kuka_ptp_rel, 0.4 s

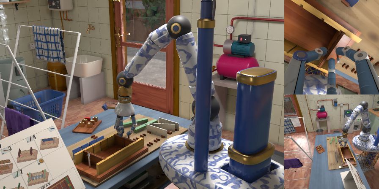R joints -13 16 19 126 -4 37 110, 373 192 105, 1 6 -100, 25 -97 -6, 23, tips 0 -20 146, 17 10 146, -17 10 146. Torso joints 507. Base. Camera -812 1000 785, 75 -58 -33, -62 -78 -2

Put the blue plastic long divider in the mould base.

PTP_REL {A1 5.71, A2 1.62, A3 5.30, A4 -6.26, A5 5.56, A6 3.79, A7 -21.55}
GRIP(18.6)
SET_thumb({thumb_x 0.0, thumb_y -0.5, thumb_z 0.7})
SET_index({index_x 2.2, index_y 1.6, index_z 1.6})
SET_middle({middle_x -1.8, middle_y 1.0, middle_z 1.8})
